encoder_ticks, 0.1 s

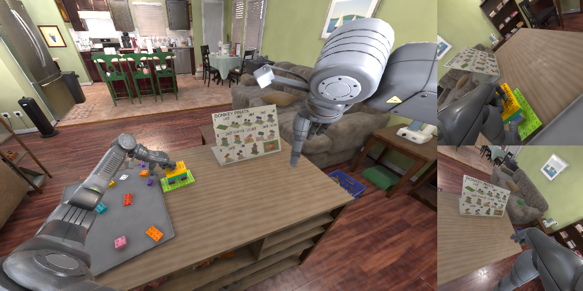R joints 114 18 -83 102 -101 96 -98, 436 7 427, 0 0 -100, 100 0 0, 96, tips 15 -12 123, 21 106 124, 4 106 125, -13 107 122, -28 104 102. L joints 20 51 6 70 80 -81 -64, 453 502 103, 7 -3 -100, -71 71 -7, 29, tips 16 -17 107, 15 -79 110, 6 -44 74, -10 -40 66, -22 -38 59. Torso joints 373. Base. Camera 71 39 661, 73 35 -59, 43 -90 0
3350,2252,1107,3204,897,3136,938,96,15,-12,123,21,106,124,4,106,125,-13,107,122,-28,104,102,2274,2627,2119,2849,2964,1124,1319,29,16,-17,107,15,-79,110,6,-44,74,-10,-40,66,-22,-38,59,373,0,0,2048

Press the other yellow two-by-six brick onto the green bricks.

3349,2255,1107,3206,897,3136,937,96,15,-12,123,21,106,124,4,106,125,-13,107,122,-28,104,102,2319,2644,2080,2856,2942,1082,1369,28,16,-17,106,16,-77,110,6,-43,75,-10,-41,66,-21,-38,59,373,0,0,2048
